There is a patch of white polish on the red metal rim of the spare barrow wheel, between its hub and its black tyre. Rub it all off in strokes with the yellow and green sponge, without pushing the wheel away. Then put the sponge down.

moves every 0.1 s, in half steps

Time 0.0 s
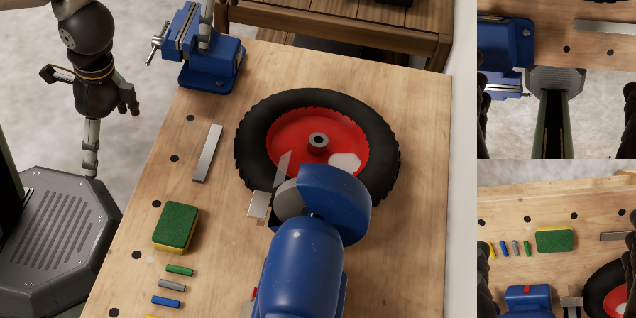C551 R454706428500600500523500597126t500425645i523574647m500574647r477574647e388616396 L496698497500600500478500403126t500576645i523426647m500426647r477426647e456615562

R498498504 L498498504
R497498501
R498498495499502497500
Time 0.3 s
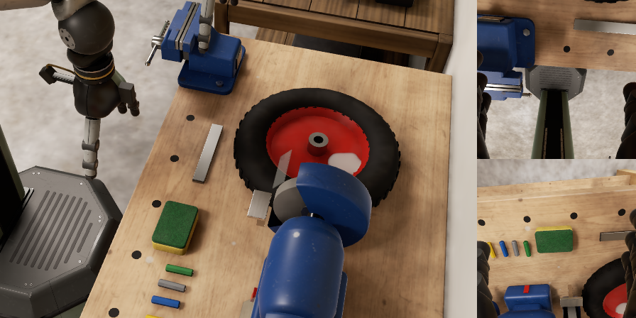C551 R454706428500600500523500597126t500425645i523574647m500574647r477574647e388616396 L496698497500600500478500403126t500576645i523426647m500426647r477426647e456615562

R499498481498502495500
R496498469498504490500
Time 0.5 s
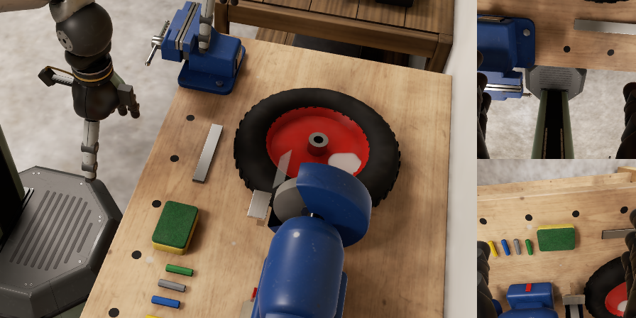C551 R454706426502600500523500597126t500425645i523574647m500574647r477574647e386616394 L496698497500600500478500403126t500576645i523426647m500426647r477426647e456615562

R497498455498506487500
R495500445499506486500
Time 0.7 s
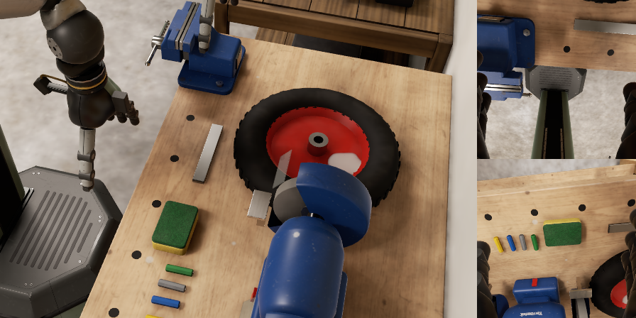C551 R454706421507600499526499597126t500425645i523574647m500574647r477574647e382618392 L496698497500600500477500403126t500576645i523426647m500426647r477426647e456615562

R492504439498506483500e449528468
R489510435499508481500e443534467
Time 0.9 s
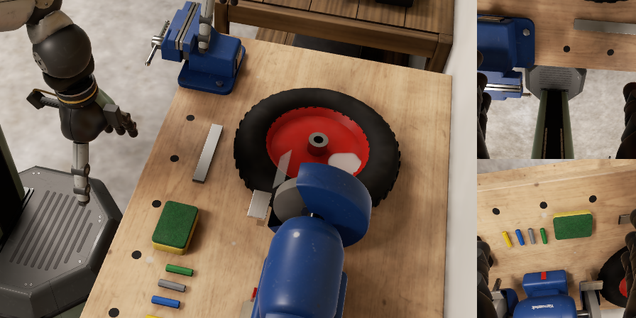C551 R453707414513599499528498596126t500425645i523574647m500574647r477574647e375622388 L496698497500600500477500403126t500576645i523426647m500426647r477426647e456615562

R489514435497508480500e439544465
R487520439497508480500e439554465
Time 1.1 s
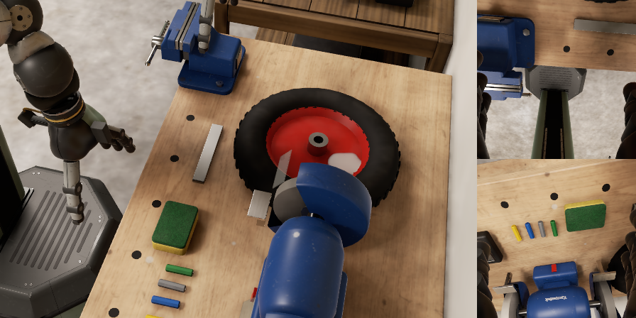C551 R452708406520598498531496595126t500425645i523574647m500574647r477574647e368627384 L496698497500600500477500403126t500576645i523426647m500426647r477426647e456615562

R486528445497506480500e441564466
R489534453498504478500e443578467
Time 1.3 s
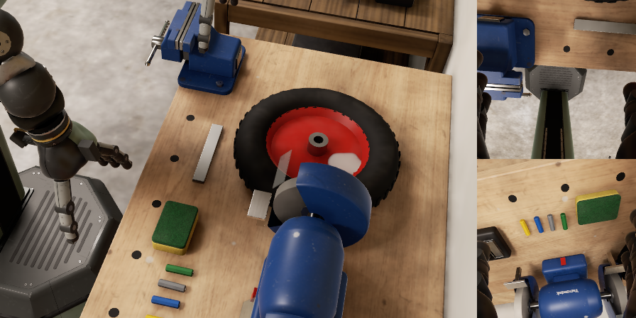C551 R451712399528596496533494594126t500425645i523574647m500574647r477574647e361634380 L496698497500600500477500403126t500576645i523426647m500426647r477426647e456615562

R491540466500504479500e452588472
R494544481499502481500e462592477
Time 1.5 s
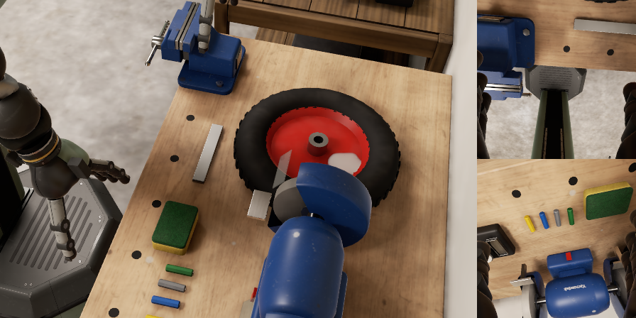C551 R450716395535594496533491594126t500425645i523574647m500574647r477574647e355644377 L496698497500600500477500403126t500576645i523426647m500426647r477426647e456615562

R503548495499500481500e471596482
R510548510500498479500e474598489
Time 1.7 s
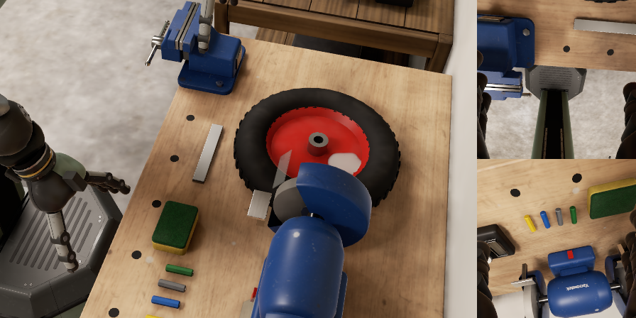C551 R451722394542591496533489594126t500425645i523574647m500574647r477574647e351656375 L496698497500600500477500403126t500576645i523426647m500426647r477426647e456615562

R515544524501496482500
R521540536501494482500e503598499
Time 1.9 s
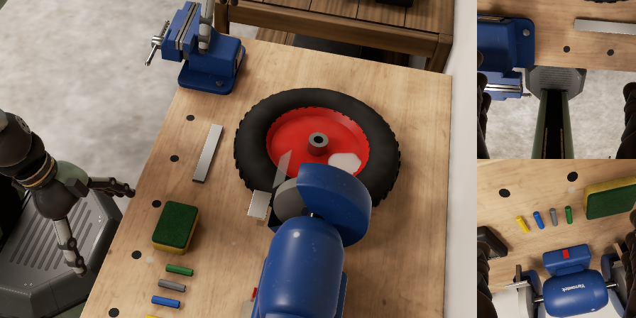C551 R453727396548588497531487594126t500425645i523574647m500574647r477574647e350666374 L496698497500600500477500403126t500576645i523426647m500426647r477426647e456615562

R525536543500492484500e510592503
R526528548500492484500e514584508
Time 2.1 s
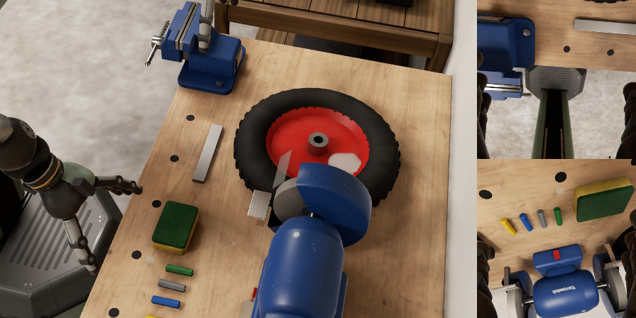C551 R455730399552585498528485595126t500425645i523574647m500574647r477574647e350676374 L496698497500600500478500403126t500576645i523426647m500426647r477426647e456615562

R527520551499492486500e518580509
R527514551499492488500e522570510
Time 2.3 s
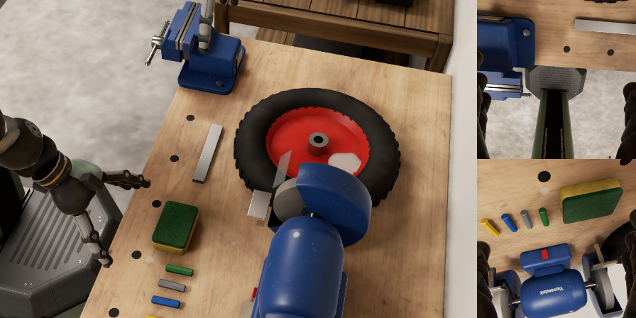C551 R459734405558582500523484596126t500425645i523574647m500574647r477574647e352685375 L496698497500600500477500403126t500576645i523426647m500426647r477426647e456615562

R525506547499492488500e524552511
R519504542498494490500e519544510
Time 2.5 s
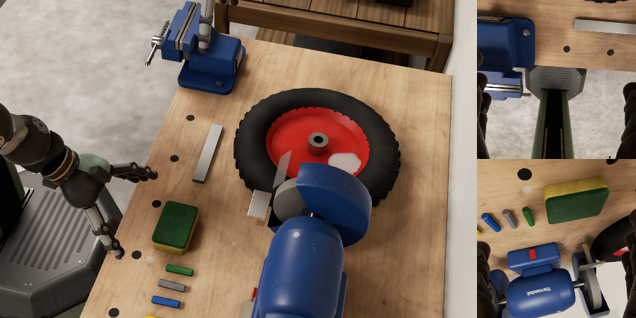C551 R463735410561579501520483597126t500425645i523574647m500574647r477574647e355691376 L496698497500600500477500403126t500576645i523426647m500426647r477426647e456615562

R513502532499496493500
R509498521500496496500
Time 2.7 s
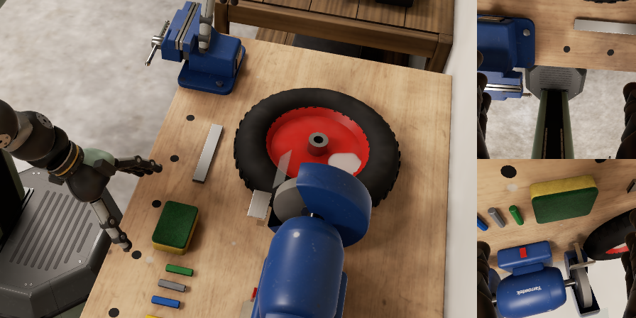C551 R465735414563578502518483597126t500425645i523574647m500574647r477574647e357694377 L496698497500600500477500403126t500576645i523426647m500426647r477426647e456615562

R503498511
R500498504
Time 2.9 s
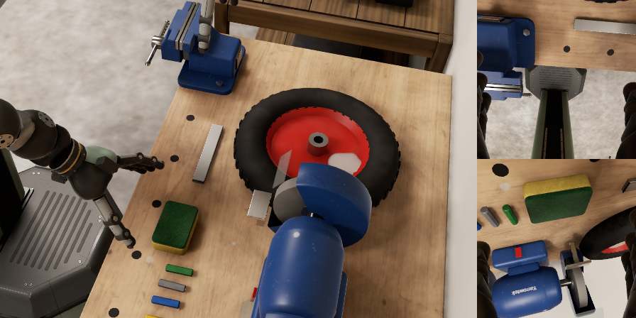C551 R465735415564577503516483597126t500425645i523574647m500574647r477574647e357695378 L496698497500600500477500403126t500576645i523426647m500426647r477426647e456615562

hold
hold
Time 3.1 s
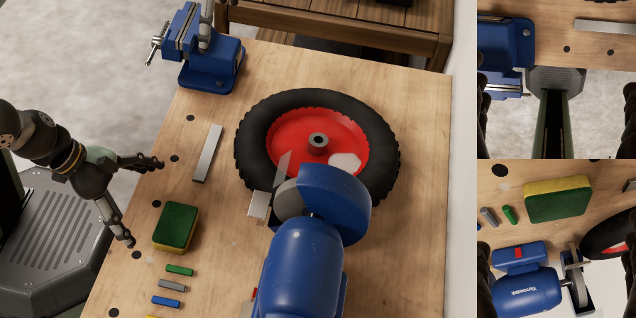C551 R465735415564577503516483597126t500425645i523574647m500574647r477574647e358695378 L496698497500600500477500403126t500576645i523426647m500426647r477426647e456615562

hold
hold
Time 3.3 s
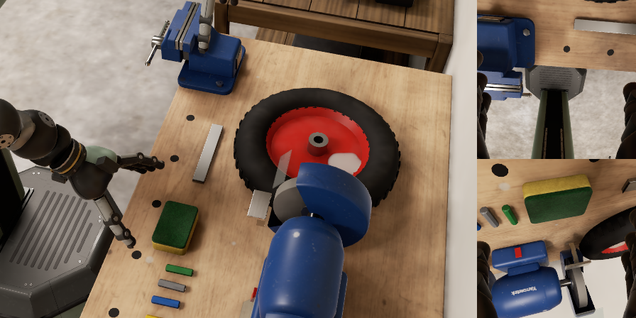C551 R465735415564577503516483597126t500425645i523574647m500574647r477574647e358695378 L496698497500600500477500403126t500576645i523426647m500426647r477426647e456615562

R496496503
hold
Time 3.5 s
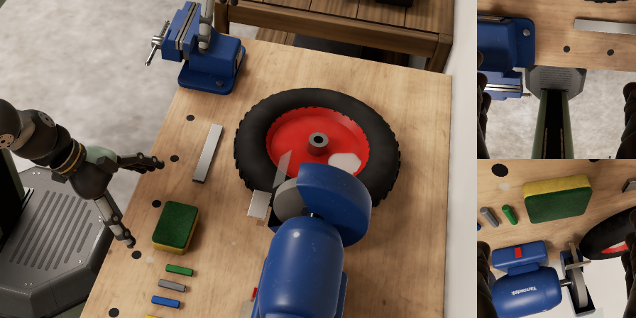C551 R465735415564577503516483597126t500425645i523574647m500574647r477574647e357695378 L496698497500600500477500403126t500576645i523426647m500426647r477426647e456615562

R496496503
hold
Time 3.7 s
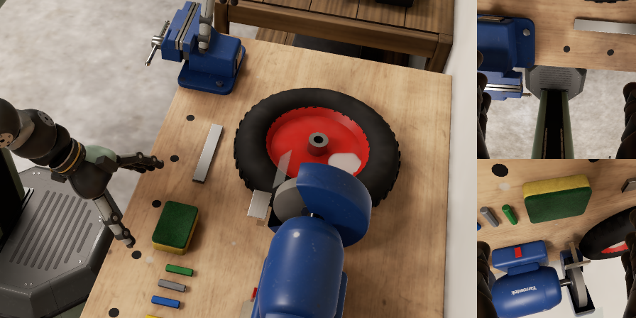C551 R465735415564577503516483597126t500425645i523574647m500574647r477574647e357695378 L496698497500600500477500403126t500576645i523426647m500426647r477426647e456615562

hold
hold
